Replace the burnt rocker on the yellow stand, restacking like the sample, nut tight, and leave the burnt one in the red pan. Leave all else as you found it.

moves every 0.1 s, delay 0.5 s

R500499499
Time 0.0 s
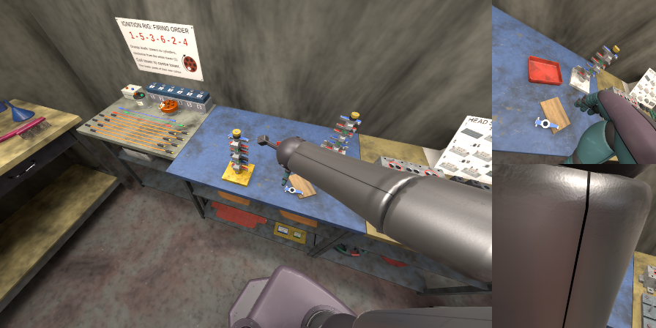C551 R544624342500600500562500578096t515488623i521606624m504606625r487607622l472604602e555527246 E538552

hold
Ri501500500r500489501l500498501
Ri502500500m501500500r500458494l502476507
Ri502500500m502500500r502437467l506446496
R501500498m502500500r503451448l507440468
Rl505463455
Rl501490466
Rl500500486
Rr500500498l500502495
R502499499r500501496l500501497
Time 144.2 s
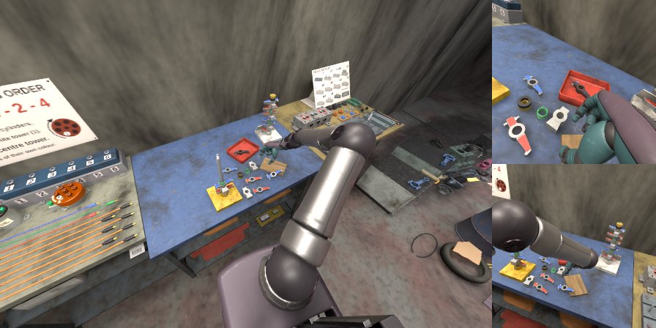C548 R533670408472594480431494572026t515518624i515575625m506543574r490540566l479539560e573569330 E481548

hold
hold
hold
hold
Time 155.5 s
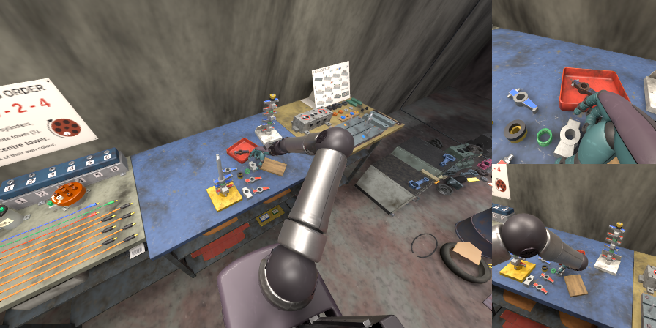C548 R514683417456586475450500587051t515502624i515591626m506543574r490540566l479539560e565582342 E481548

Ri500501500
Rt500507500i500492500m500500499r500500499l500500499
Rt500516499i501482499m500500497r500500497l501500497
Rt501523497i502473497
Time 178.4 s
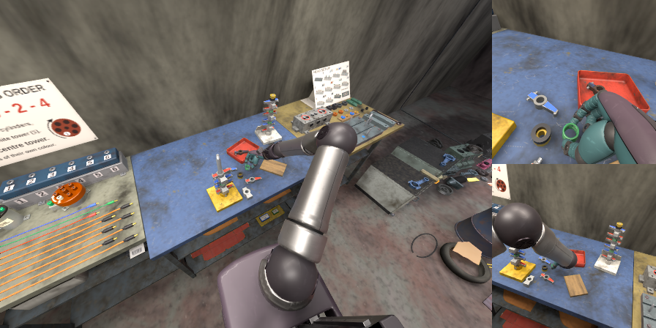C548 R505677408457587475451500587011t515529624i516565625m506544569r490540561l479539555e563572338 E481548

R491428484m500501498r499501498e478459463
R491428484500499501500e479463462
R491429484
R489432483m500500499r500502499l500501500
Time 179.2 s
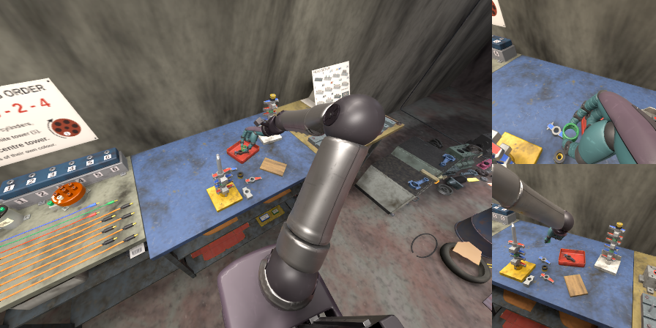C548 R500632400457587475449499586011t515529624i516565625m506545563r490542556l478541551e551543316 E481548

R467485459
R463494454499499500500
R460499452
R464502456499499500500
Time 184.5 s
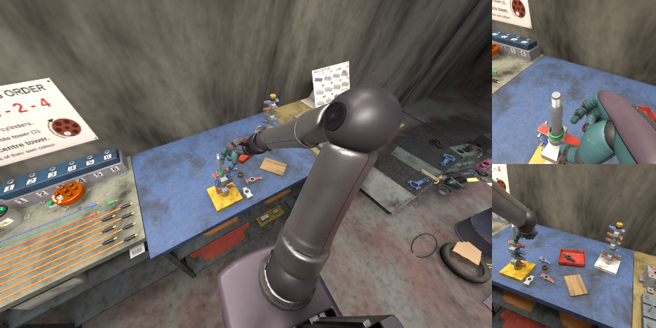C548 R484637376458587474446500584021t515522624i516571625m506544574r490540566l479539559e546536306 E481548

R531556519500499500500
R528560517500499500500
R525560515
R520560511501499500500
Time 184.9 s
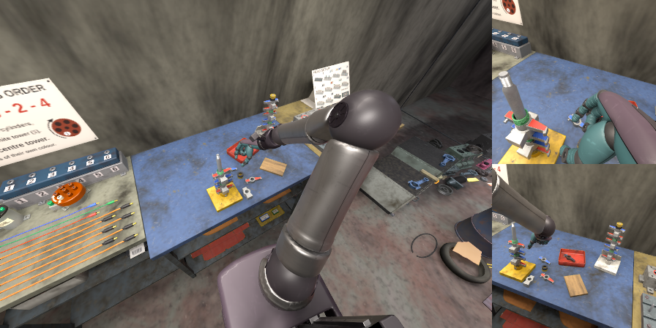C548 R498643385458587473446500584026t515519624i515575625m506544574r490540566l479539559e552542313 E481548

R514558507501499500500
R508552504
R503541501
R501527500
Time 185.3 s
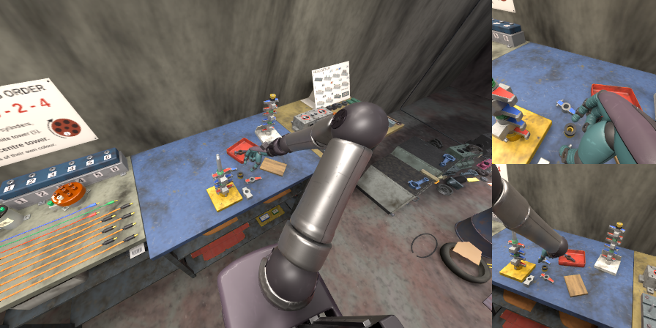C548 R508662391458586472445500583026t515519624i515575625m506544574r490540566l479539559e562555325 E481548

hold
hold
hold
hold
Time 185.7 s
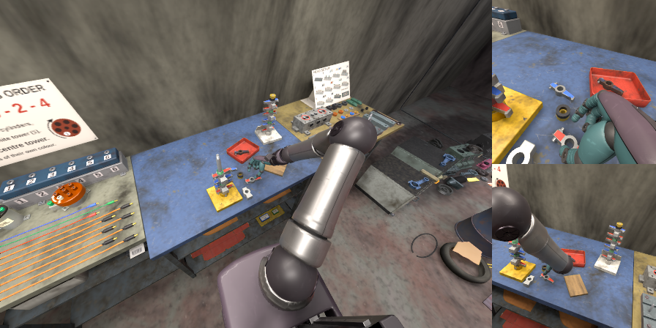C548 R511680393458586472444500583026t515519624i515575625m506544574r490540566l479539559e568568333 E481548

R500502499500499500500
R500505499500498500500
R500511499500497500500
R499515499500497500500t500504500i500495500
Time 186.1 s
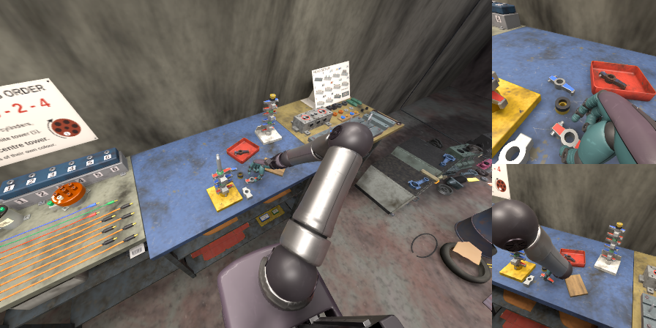C548 R512683393458587472444499583026t515519624i515575625m506544574r490540566l479539559e569571335 E481548

R499516499500497500500
R499513499t500504500i500495500
R500508499t500503500i500495500
Rt500503500i500495500
Rt500503500i500495500
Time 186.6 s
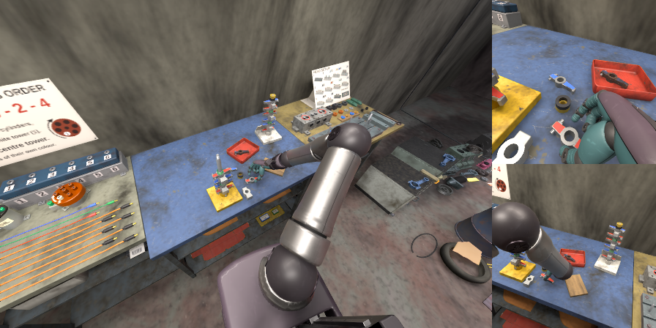C548 R512686393459587471442500581025t515520624i515574625m506544574r490540566l479539559e569574336 E481548

Rt500503500i500495500
Rt500499500i500499499
Rt500508498i501491497m500500499r500500499l500500499
R500496499t501517496i502483495m500500497r500500497l500500497
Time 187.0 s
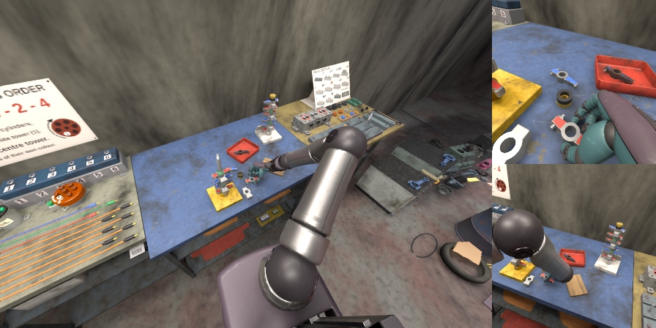C548 R511690393459586470440500580017t515524624i515568625m507544574r490540566l479539559e570577338 E481548

R500491499t502523493i503479493
R499481499m500500497r500500497l501500497
R499468499t502523493i503479492m500500497r500500497
R498455498500499500500m500500497r500500497l501501498
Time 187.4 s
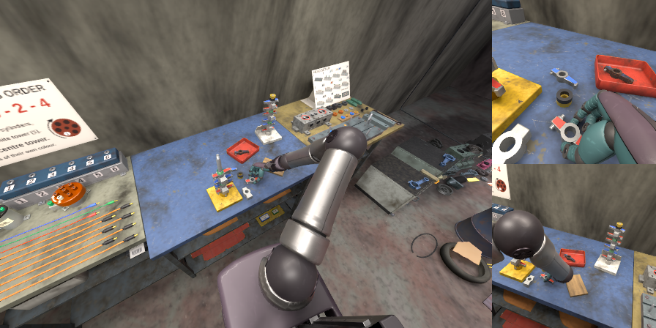C548 R511690393460587470440500580015t515525624i515565625m507544574r490540566l479539559e570577338 E481548

R497445497500498500500m500500497r500500497l500500498
R494438495500497500500
R492434494500496500500m500500497r500501497l500500498
R490431493500495500500e474456473
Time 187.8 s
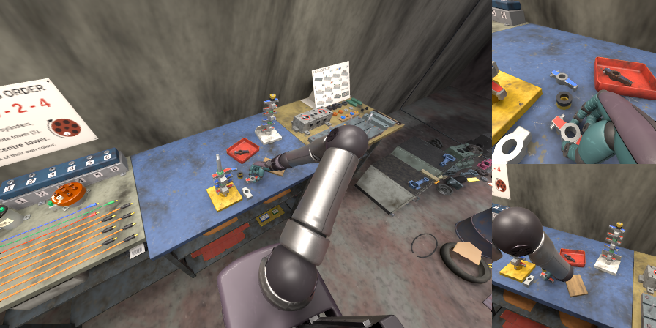C548 R511687393460587470440500580013t515526624i515564625m507544570r490540562l479539556e569575337 E481548

R489430492500494500500i504479493m500500497l500501499
R488429492499494500500
R489429492499494500500m500501498r499501499l500501499
R489429492500494500500
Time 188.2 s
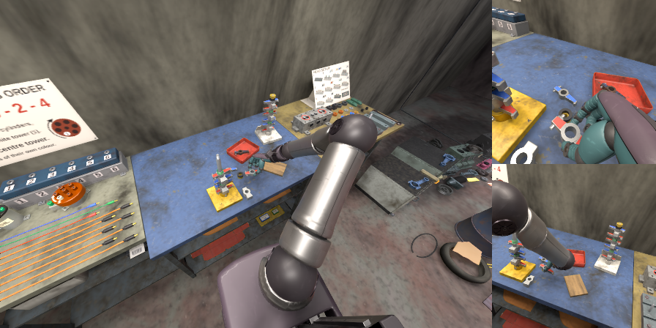C548 R510670392460587470439499579013t515526624i515564625m507544567r490540559l479540553e565563331 E481548

R489429492500494500500
R487432491500495500500t503522493r500502499l500501500
R485437489500495500500
R480446486499495500500
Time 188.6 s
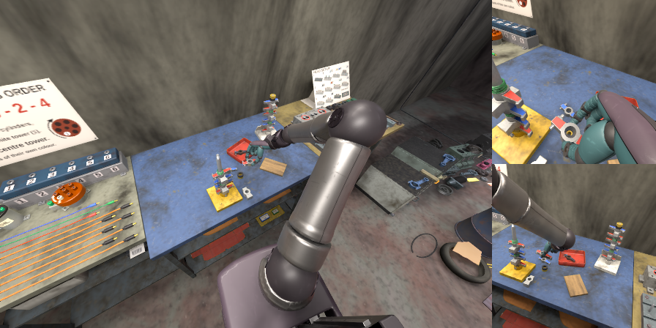C548 R507644390463587467434500575013t515526624i517564625m507544563r490541557l478541552e556547320 E481548

R474456482500494500500
R466469478499494500500
R459481474500495501500
R454491471500495501500t504522493
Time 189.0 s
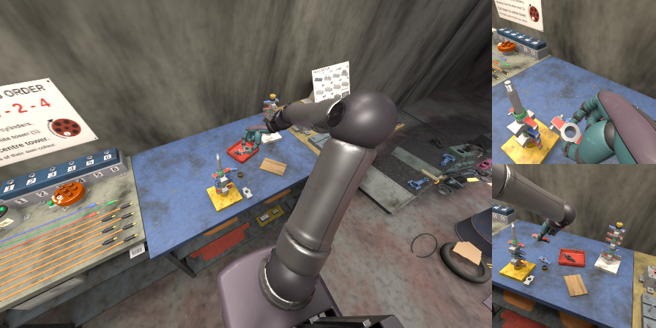C548 R503622388465587465429500571013t514526624i517564625m507545563r490543556l478542551e549539310 E481548

R451498468500495501500
R454501470500496500500
R463502475500497500500
R476501483500498500500
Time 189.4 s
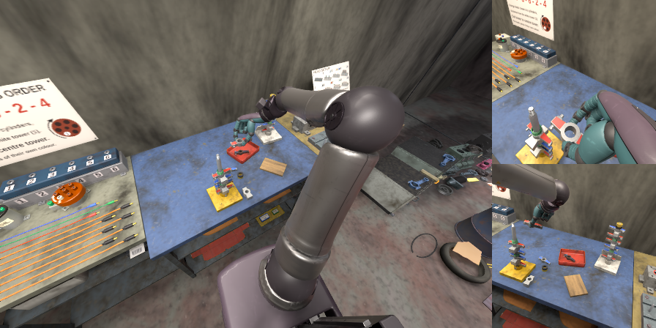C548 R493611382467587463425500566013t514527624i517564625m507545563r490543556l478542551e544535304 E481548

R488500491
hold
hold
hold
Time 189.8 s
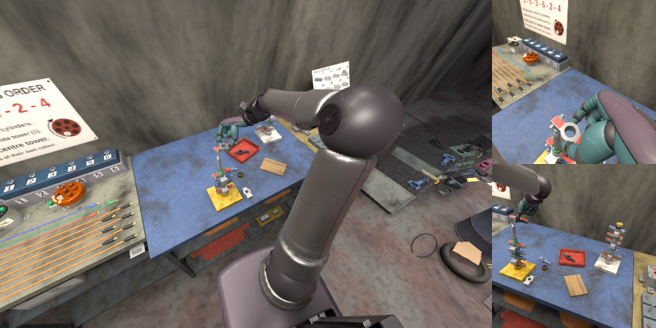C548 R478611372469587461422500562013t516527624i517564625m507545563r490543556l478542551e540532300 E481548

R501501499
R501502499
R501506499
R500510500500499500500
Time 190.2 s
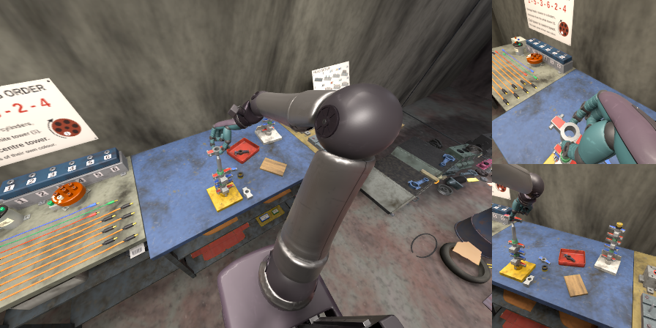C548 R475611370469587461421500562013t516527624i517564625m507545563r490543556l478542551e539532299 E481548

R500516500
R500522500
R501526499t504522493
R501530499
R501536498
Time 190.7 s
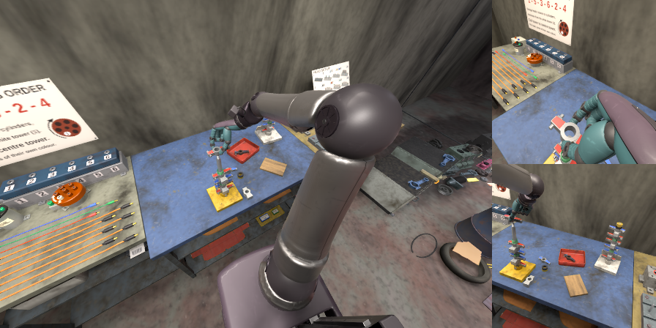C548 R475612370469587461421500562013t516527624i517564625m507545563r490543556l478542551e539532300 E481548

R501542499
R501540499
R501533499
R501522499
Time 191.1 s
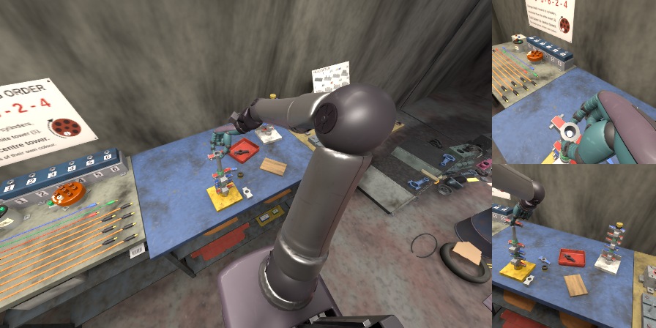C548 R475618371469587460421500561013t516527624i517564625m507545563r490543556l478542551e540534303 E481548

R500513498t501517496i501484495
R500506499t500506499i500494499
R500503499t500499500i501501500
Rt500497500i501503500
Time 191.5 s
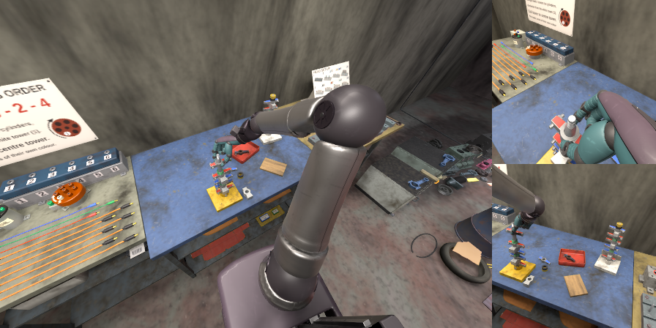C548 R475632371469586460421500561013t517527624i517564626m507545563r490543556l478542551e543538311 E481548

Rt500495500i501505500
Rt500493500i500508500m500499505r500498504l501498503
Rt499496500i499506500m500499506r500499503l500499503
Rm499500506r500498506l500498505
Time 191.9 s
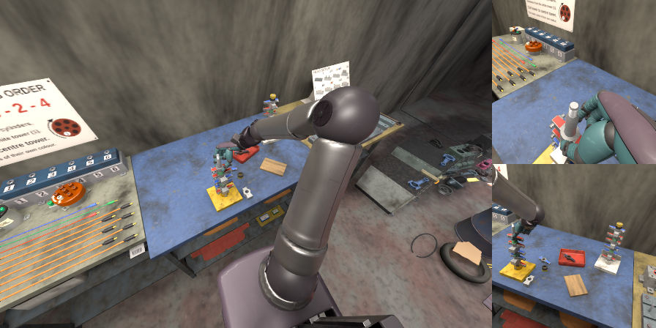C548 R475637370469587460421500561015t517526624i516565626m507545563r490543556l478542551e544539313 E481548

Rm499500506r500500504l500499503
Rt499501500m500499505r500500504
Rr500500502l501500502
Rm500500502r500500502
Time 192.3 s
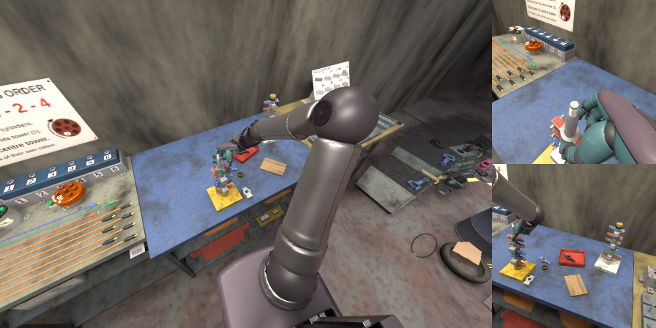C548 R475637371469587460421500561024t517520624i517572626m507544566r490542558l478541553e544539314 E481548

Rr500500502
Rl500500502
Rr500499501
R501498499r500499501
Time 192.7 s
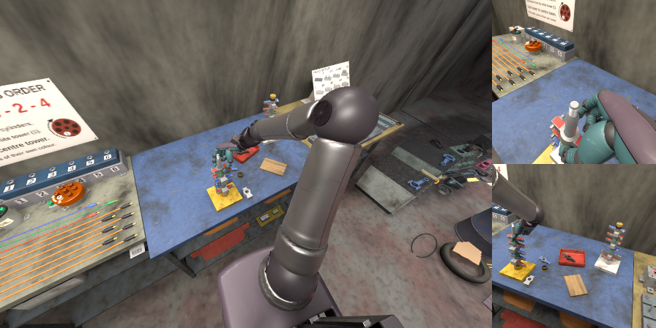C548 R475637371469587460421500561025t516519624i516574626m506544572r490541563l478540556e544539314 E481548

R501497499
R502494500
R503492501
R509490510
R519490522
R529492534
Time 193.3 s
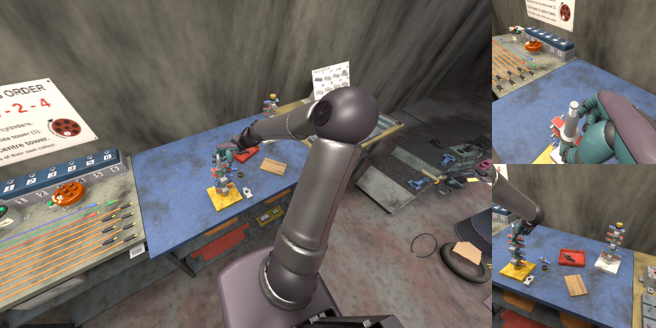C548 R475637371469587460421500561024t515520624i516574626m506544574r490540566l478539560e544539314 E481548

R536496540500501500500
R537504535500503500500t500488500i500511499
R536516522500505500500t500482500i500517499
R533530505500508500500
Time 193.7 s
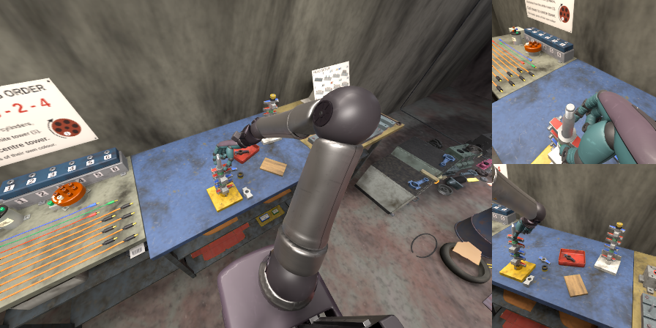C548 R476634372469587460421500561024t515520624i516574626m506544574r490540566l478539560e544539313 E481548

R530543489500511500500
R528553478500513500500
R526559471500514500500
R525561469500514500500
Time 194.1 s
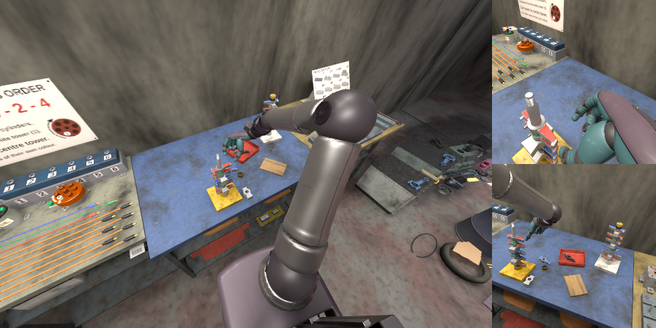C548 R488635385468587461422500563039t515510624i516584625m506544574r490540566l478539560e548543318 E481548

R523561470500514499500
R519561475501514499500
R514560481501513499500
R508554488500512500500
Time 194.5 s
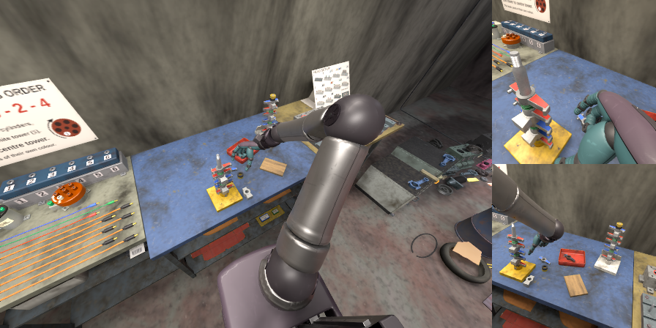C548 R497650381463586465431500572051t515502624i516591625m506544574r490540566l478539560e555546319 E481548

R504543493500509500500
R501528496500506500500
R500514498
R500505499
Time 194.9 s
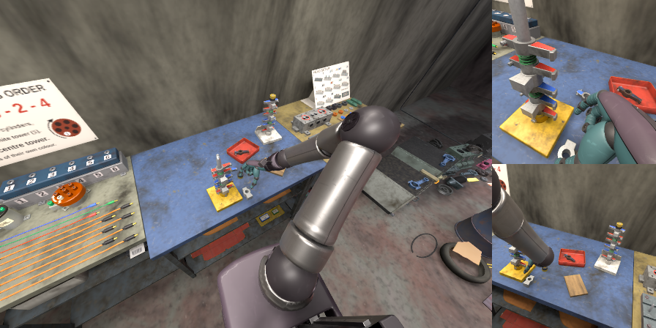C548 R504670373459587472443500582051t515502624i516591625m506544574r490540566l478539560e568556322 E481548

hold
R500500499
hold
hold
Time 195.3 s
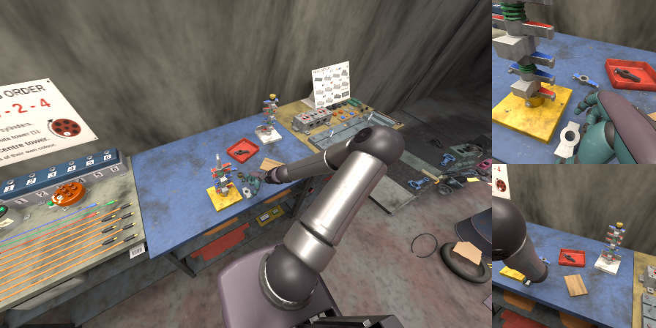C548 R504681371456586475450500587051t515502624i516591625m506544574r490540566l478539560e578566324 E481548

R500502499
R500505499
R500511499
R500515499t500506500i500492500
R500515499
R500513499t500506500i500493500
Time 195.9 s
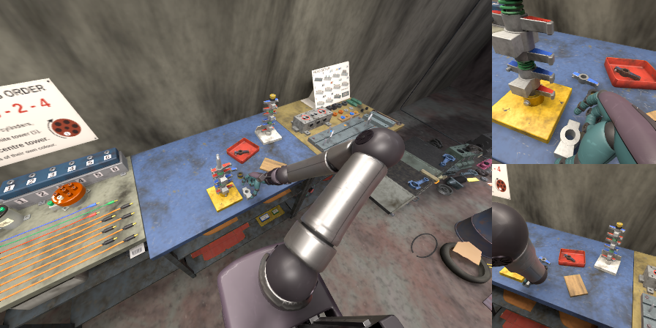C548 R504682371456587475450500587051t515502624i516591625m506544574r490540566l478539560e579568324 E481548

R500508499t500505500i500499500
Rt500505500i500494500
Rt500514499i501484499m500500497r500500497l501500498
Rt500523498i501475497
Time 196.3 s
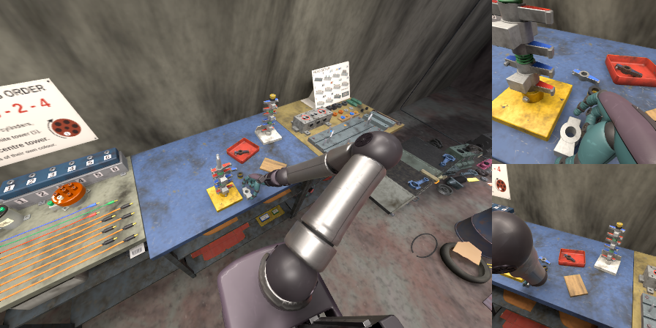C548 R504686371456586475450500587044t515506624i516585625m506544574r490540566l478539560e582573326 E481548

Rt500525497i502474496m500500497r500500497l501500497
Rt500527497i502474496m500500497r500500497
R500497499m500500497r500500497l500500498e497496500
R500492499m500500497r500500497l500500498e494490498
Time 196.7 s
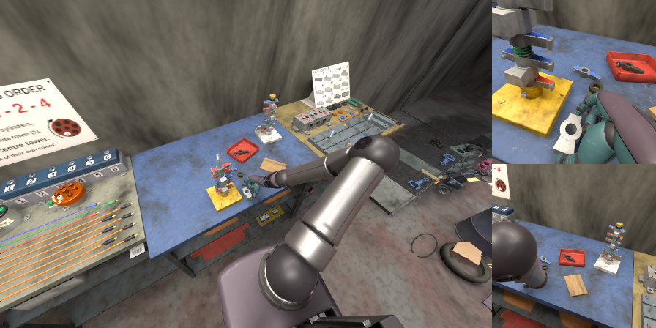C548 R504688371456586475450500587040t516508624i516583625m506544573r490540565l479539559e583575326 E481548

R499482499m500500497r500500497l500500498e488479495
R499468499e481465489
R500455499t502527496m500500497r500501497l500501498e472452483
R500445500
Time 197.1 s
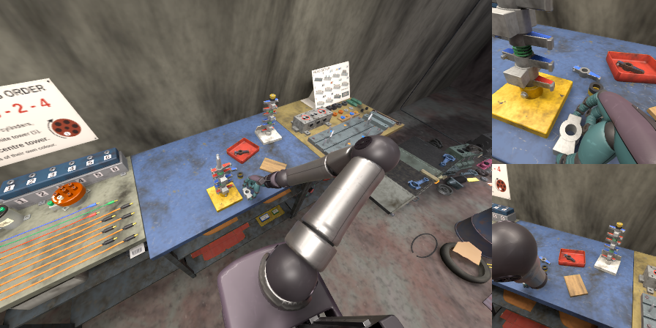C548 R504688371456586475450500587039t515509624i515582625m506544569r490540561l479540556e583575326 E481548

R501438503t503527496m500501497l500501498
R500433504500499500500
R500430505r499501499l500501499
R501429506500498500500
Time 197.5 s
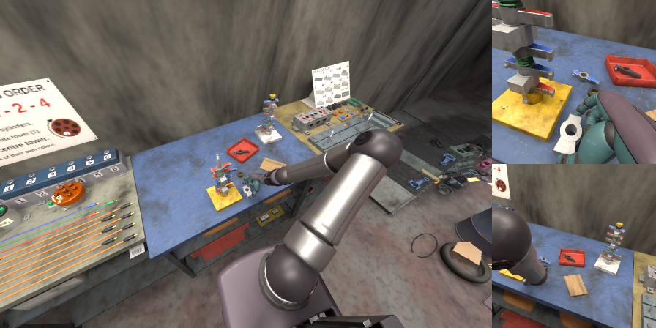C548 R504680371456587475450500587039t514509624i515582625m506544566r490540558l479540554e578565323 E481548

R501428506
R502428506t502526496r500502499
R502428506500499500500
R501428506500498500500
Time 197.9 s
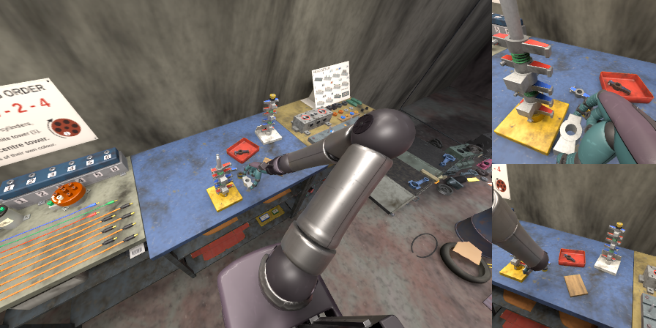C548 R505660373457587475450500587040t515509624i515582625m506545563r490541557l478541552e564547313 E481548

R498432505
R494437503499498500500
R487447500
R478458496
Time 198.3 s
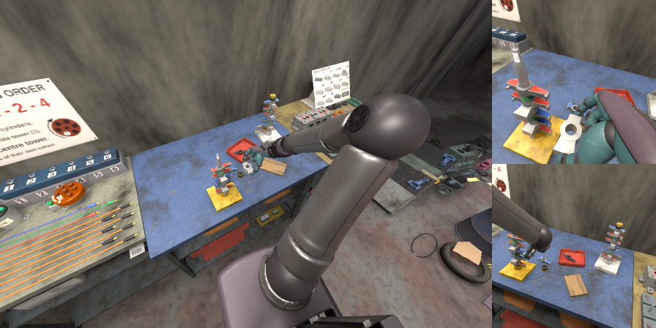C548 R505640375457587475449500586040t515509624i515582625m506545563r490543556l478542551e555537304 E481548

R468471492500498501500
R457482488
R450492485
R445498483500499500500
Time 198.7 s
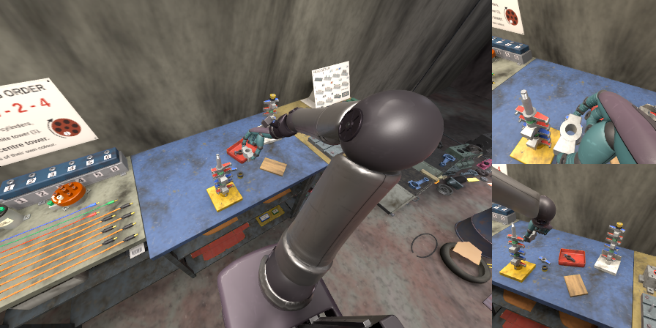C548 R504616377458587474447500585040t515509624i515582625m506545563r490543556l478542551e544530291 E481548

R449501484500499500500
R459501486
R473501490
hold
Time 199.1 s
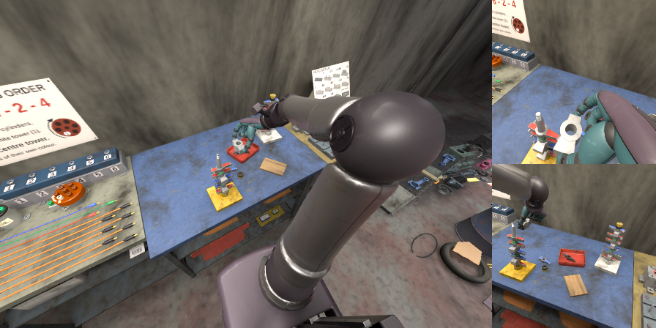C548 R492608374458587473446500584040t515509624i515582625m506545563r490543556l478542551e539529287 E481548

hold
R499499499
hold
hold
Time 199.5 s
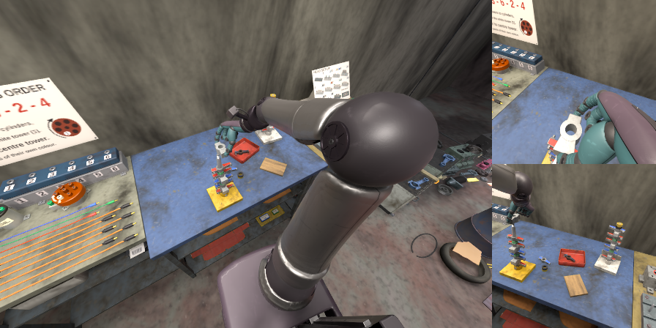C548 R477609370458587472445500584040t515509624i515582625m506545563r490543556l478542551e536528285 E481548

R501501500
R501503500
R501506500
R501509500
R501513500
R501517499
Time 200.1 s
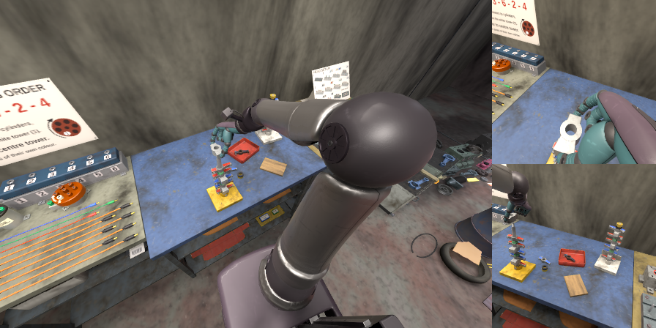C548 R475609369458587472445500584040t515509624i515582625m506545563r490543556l478542551e536528285 E481548

R501519499
R501520499
R500520499
R500521499
